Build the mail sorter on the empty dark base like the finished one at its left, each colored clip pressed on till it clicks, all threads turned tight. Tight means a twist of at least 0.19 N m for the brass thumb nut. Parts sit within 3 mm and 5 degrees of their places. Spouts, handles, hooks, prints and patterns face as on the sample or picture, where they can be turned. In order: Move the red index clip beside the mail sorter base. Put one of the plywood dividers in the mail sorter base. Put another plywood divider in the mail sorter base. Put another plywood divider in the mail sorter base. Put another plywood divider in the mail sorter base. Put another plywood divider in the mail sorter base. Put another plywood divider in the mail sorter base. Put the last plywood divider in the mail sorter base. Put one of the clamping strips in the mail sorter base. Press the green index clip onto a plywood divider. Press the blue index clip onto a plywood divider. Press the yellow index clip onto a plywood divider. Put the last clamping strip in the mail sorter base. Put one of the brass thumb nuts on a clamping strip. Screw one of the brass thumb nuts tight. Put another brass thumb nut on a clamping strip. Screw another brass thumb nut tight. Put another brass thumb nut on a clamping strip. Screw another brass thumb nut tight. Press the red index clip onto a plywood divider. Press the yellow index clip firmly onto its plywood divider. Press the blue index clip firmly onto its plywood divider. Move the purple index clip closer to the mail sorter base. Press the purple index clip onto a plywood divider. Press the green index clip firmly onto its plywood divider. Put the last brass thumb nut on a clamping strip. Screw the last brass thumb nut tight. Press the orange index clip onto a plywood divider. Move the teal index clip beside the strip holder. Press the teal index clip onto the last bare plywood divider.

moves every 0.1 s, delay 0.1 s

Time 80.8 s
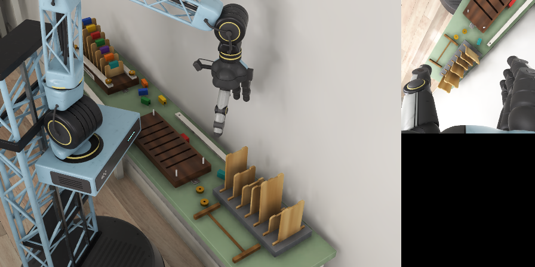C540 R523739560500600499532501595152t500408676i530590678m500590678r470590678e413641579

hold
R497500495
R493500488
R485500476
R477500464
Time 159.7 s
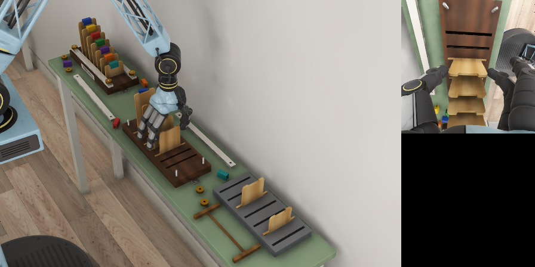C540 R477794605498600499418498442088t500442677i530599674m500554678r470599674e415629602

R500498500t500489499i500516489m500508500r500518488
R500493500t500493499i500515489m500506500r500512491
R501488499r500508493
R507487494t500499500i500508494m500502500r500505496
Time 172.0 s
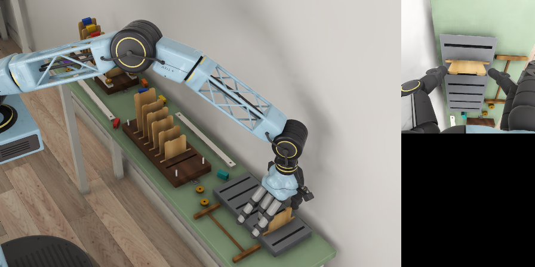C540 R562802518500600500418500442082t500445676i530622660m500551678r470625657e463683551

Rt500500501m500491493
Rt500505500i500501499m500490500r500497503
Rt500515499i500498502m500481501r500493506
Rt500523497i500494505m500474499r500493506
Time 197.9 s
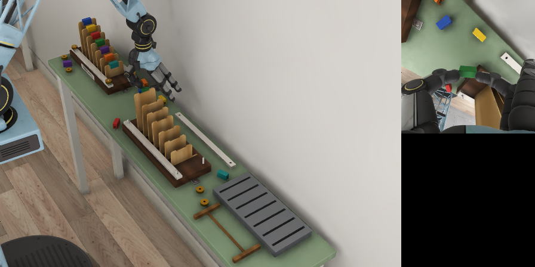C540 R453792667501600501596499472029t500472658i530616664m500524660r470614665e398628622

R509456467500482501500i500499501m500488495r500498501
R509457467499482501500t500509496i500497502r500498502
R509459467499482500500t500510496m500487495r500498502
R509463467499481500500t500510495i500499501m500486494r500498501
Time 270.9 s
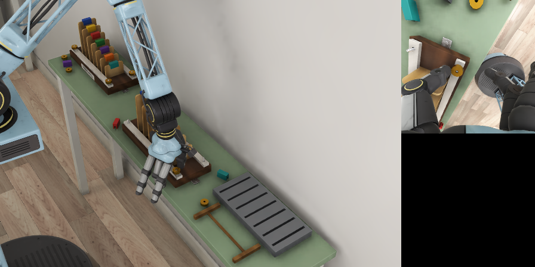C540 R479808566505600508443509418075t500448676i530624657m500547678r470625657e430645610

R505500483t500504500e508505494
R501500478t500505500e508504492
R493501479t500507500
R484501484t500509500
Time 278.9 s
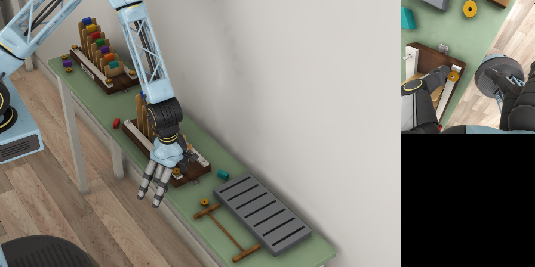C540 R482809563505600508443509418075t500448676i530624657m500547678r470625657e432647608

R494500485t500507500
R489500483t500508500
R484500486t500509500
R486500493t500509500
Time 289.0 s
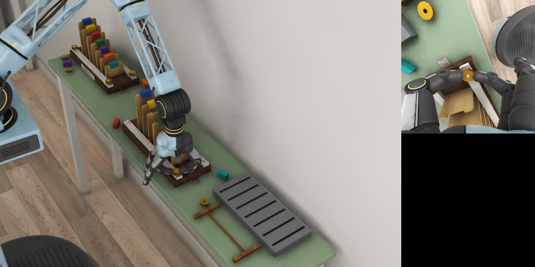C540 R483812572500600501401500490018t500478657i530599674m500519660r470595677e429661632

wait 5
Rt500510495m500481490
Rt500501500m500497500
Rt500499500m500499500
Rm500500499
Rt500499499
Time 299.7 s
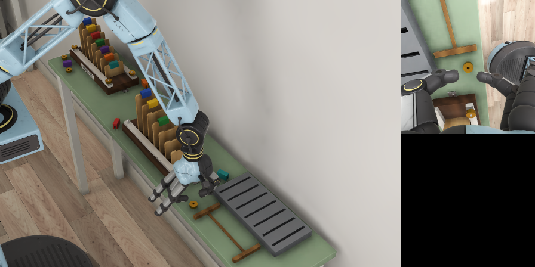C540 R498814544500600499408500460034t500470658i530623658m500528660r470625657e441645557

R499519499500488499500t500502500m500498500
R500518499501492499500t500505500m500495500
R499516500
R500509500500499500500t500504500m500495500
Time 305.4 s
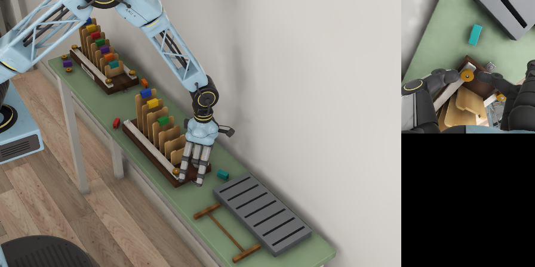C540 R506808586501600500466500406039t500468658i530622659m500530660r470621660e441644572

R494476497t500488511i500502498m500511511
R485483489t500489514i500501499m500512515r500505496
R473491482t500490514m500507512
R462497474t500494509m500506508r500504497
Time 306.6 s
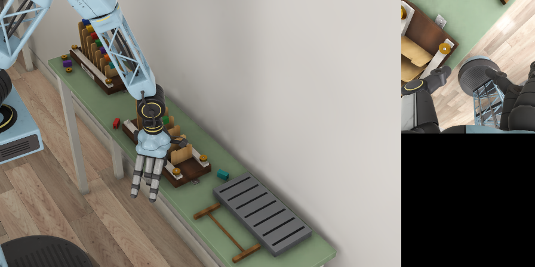C540 R470800558503600504478504403073t500451676i530624657m500548678r470623659e420626549

R519501505505485500500
R534501518503491500500
R543501527501496500500r500503497
R548502533
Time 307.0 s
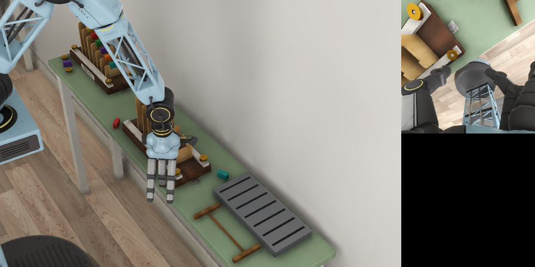C540 R481800564502600508492509401073t500451676i530624657m500548678r470623659e425631547

R548502534e524518517
R547501532
R543502530
R532507524
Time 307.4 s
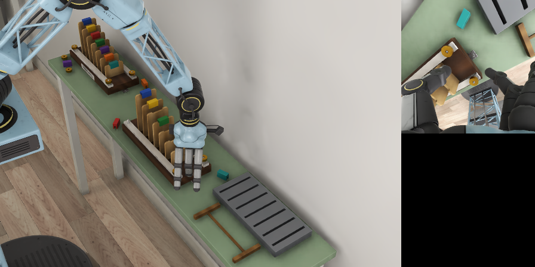C540 R500801577501600508492508401073t500451676i530624657m500548678r470622659e434638555

R520512515
R509514505
R503513501
R500508500
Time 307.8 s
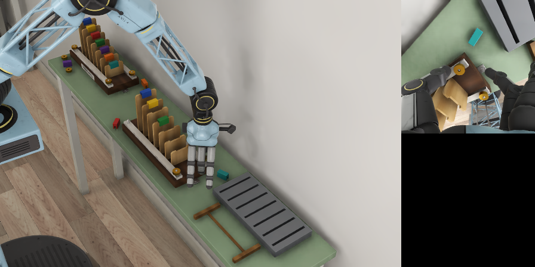C540 R506806581501600508492508401073t500451676i530624657m500548678r470622659e439643558

hold
hold
hold
R499500495
R499501492501500500500
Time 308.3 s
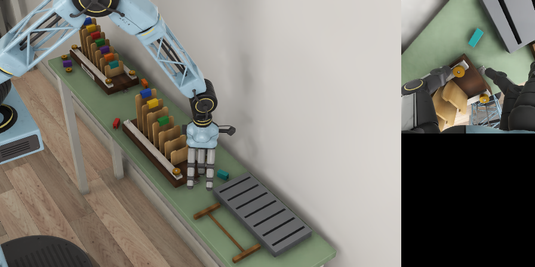C540 R506807581502600508492509401073t500451676i530624657m500548678r470622659e440644558

R503501491
R509500491
R512500487t500504500
R512500482t500506500
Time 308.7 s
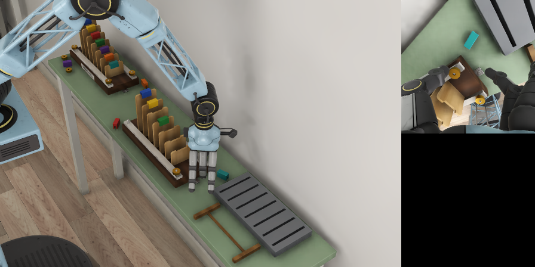C540 R508807577502600509492509401078t500446676i530624657m500548678r470622659e441645554

R504500477t500507500
R494501477t500509500
R483501483t500509500e493495487
R476501492t500507500e492492493
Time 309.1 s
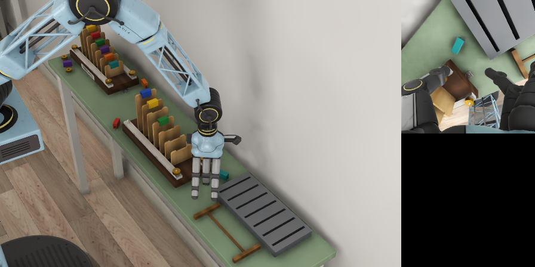C540 R509807569502600509491510401074t500450676i530624657m500548678r470622659e441646550

R475501504t500504500e493491502
R480500512t500499500e495492509
R488500518t500497500e498496512
R497500522t500494500e501500514
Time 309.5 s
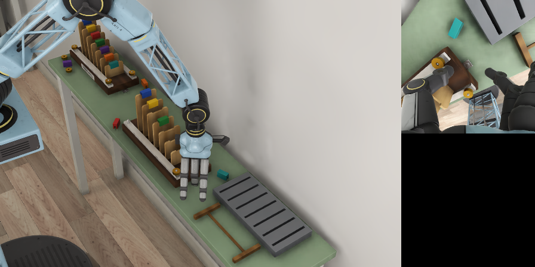C540 R500807572502600509492509401068t500456676i530624657m500548678r470622659e437642551

R508500522e505504514
R517500519t500493501e508507511
R525500509t500491501
R527500497
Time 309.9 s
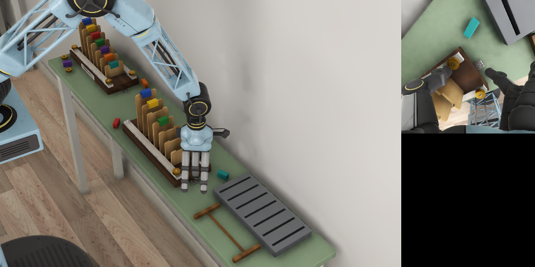C540 R503807579502600509493509401073t500451676i530624657m500548678r470622659e439643555

R521500487
R513500481
R504500477t500503500
R494500477t500506500
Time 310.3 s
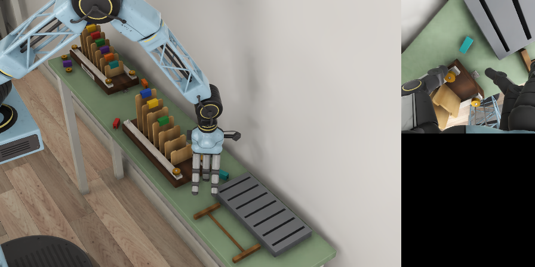C540 R510807573502600509492509401082t500442676i530624657m500548678r470622659e441646552

R483500482t500509500
R475501490t500511500
R471502503t500508499
R478502513
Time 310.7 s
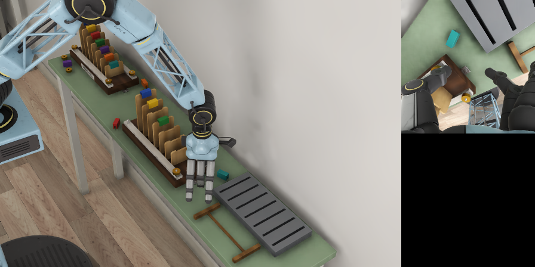C540 R503808569502599510490510401070t500454676i530624657m500548678r470622659e438643549

R489501519t500500499
R498500522t500497500e502500512
R507500521t500494501
R517500517t500491502
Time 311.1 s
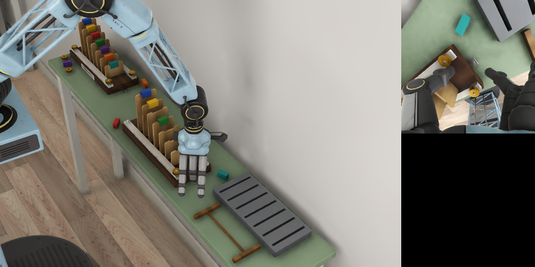C540 R500808576501600509492509401066t500458674i530624657m500548678r470622659e438642554

R525500509t500490502
R529500498t500492501
R521501486
R513500479
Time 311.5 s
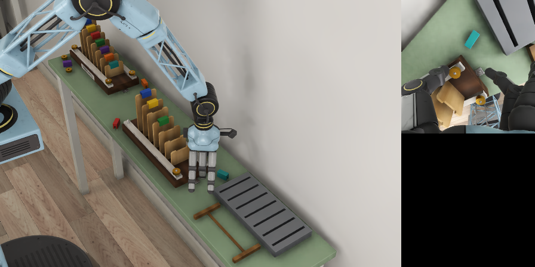C540 R508808578502600509493509401078t500446676i530624657m500548678r470622659e441645555

R504499476t500503500
R494500477t500507500
R483500482t500510500
R475501490t500512500
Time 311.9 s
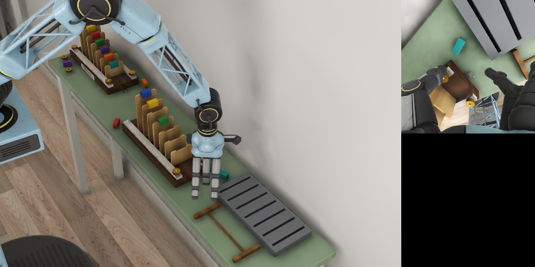C540 R509807569503599510490510401078t500446676i530624657m500548678r470622659e440645550

R471502503t500509499e493493500
R477502513e495494506
R489501519e498497512
R498500522t500498500e502500515
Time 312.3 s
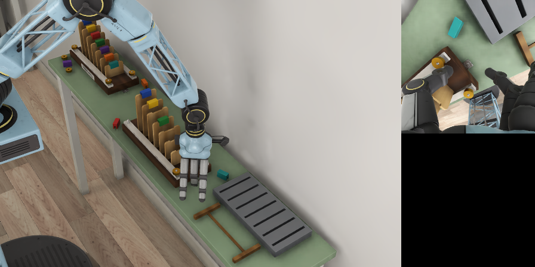C540 R500808571502600509491510401068t500456675i530624657m500548678r470622659e438643550

R508500522t500495501e505504514
R517500517t500492501e508507511
R525500508t500490501e509510505
R529500497t500493501e509510499
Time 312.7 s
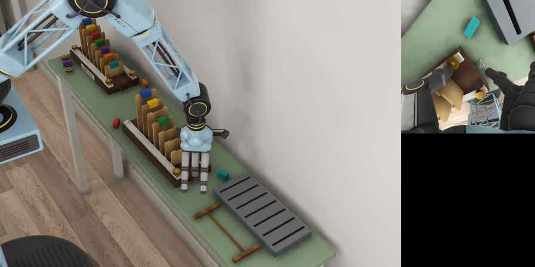C540 R502808579502600509493509401072t500452676i530624657m500548678r470622659e439643555

R521500486e507509492
R513499478e503506487
R503499475t500503500e499501485
R493500477t500507500e496497486
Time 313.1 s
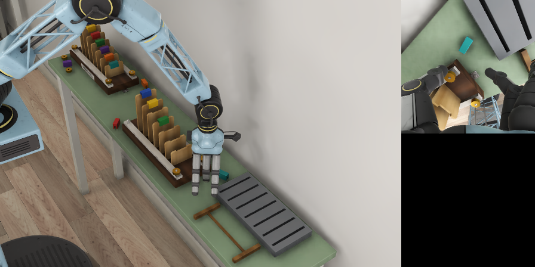C540 R510808573502600509492509401081t500443676i530624657m500548678r470622659e441647551

R483500483t500509500e493493490
R475501491t500510499e492492495
R472502504t500506499e493492502
R478501513e495493508
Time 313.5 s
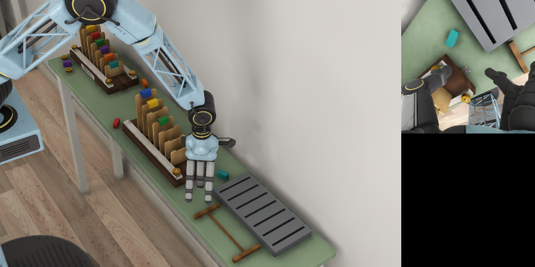C540 R503808569502600510490510401070t500454676i530624657m500548678r470622659e438643549

R489500519t500499500e498496513
R498500522t500496501e502500515
R508500521t500495501e505504514
R517500517t500492501e508507511
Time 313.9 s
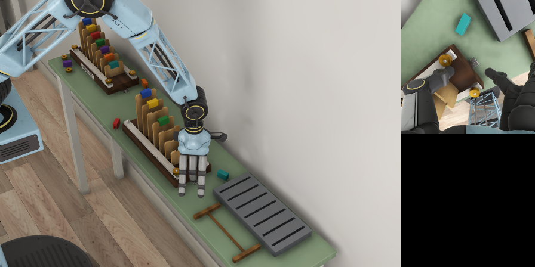C540 R500808577501600509492509401066t500458675i530624657m500548678r470622659e438643554

R525500508t500491501e509510505
R528500498t500493501
R517501494t500497500
R507500495
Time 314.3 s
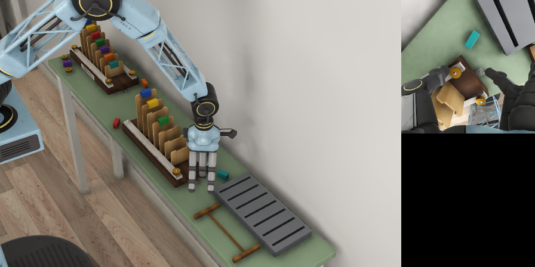C540 R508808579502600509493509401077t500447676i530624657m500548678r470622659e441645555

Rt500502500
R500499500t500503500
R500499499t500504500
R503500492t500505500
R505500484
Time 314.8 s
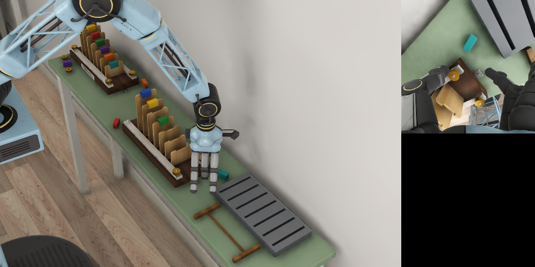C540 R509808578502600509492509401077t500447676i530624657m500548678r470622659e441646555

R501500480t500506500
R496500480t500508499
R494501486t500510499
Rt500510499
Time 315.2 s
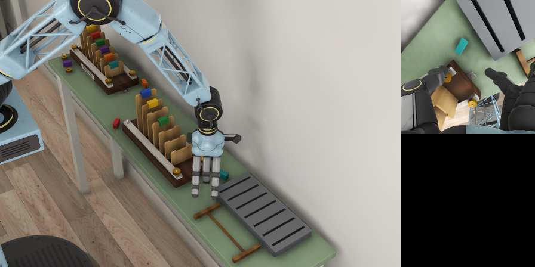C540 R510808572502600510491510401079t500445676i530624657m500548678r470622659e441646551

Rt500508499
hold
R497500500
R491500497t500501500
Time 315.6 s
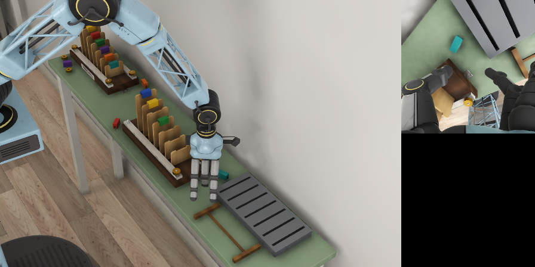C540 R509808570502600509491510401069t500455675i530624657m500548678r470622659e441646550

R484500496t500500501
R479500500t500499501
R482499504t500496501
R489500505
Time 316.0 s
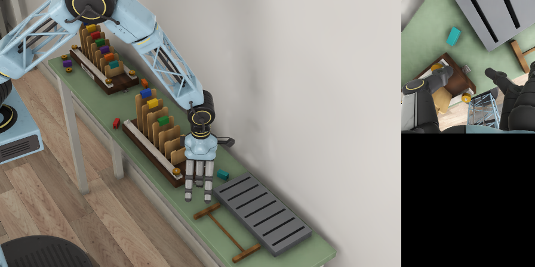C540 R504808569502600509491509401069t500455675i530624657m500548678r470623659e439644550

Rt500494501
Rt500495500
Rt500494500
R500500502t500494500
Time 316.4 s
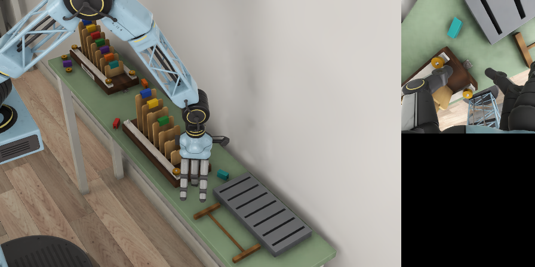C540 R501808570502600509492509401070t500454676i530624657m500548678r470623659e438643550

R498500509t500494500
R497500516t500493500
R501500521e503501510
R506500521t500487501e504503509
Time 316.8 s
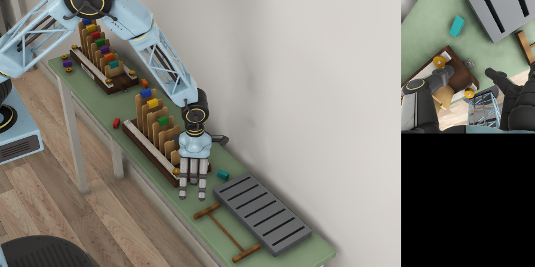C540 R500808573502600509492509401066t500458675i530624657m500548678r470623659e438642553

R508500516500500500500t500483501
Rt500477502
Rt500473502
Rt500470502
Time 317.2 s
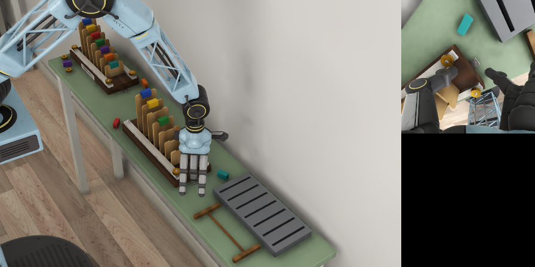C540 R500808575501600509492509401059t500465673i530624657m500548678r470623659e438643553

R507500508t500467502
R505499506t500464502
R502498503t500461501
R501494503t500460500
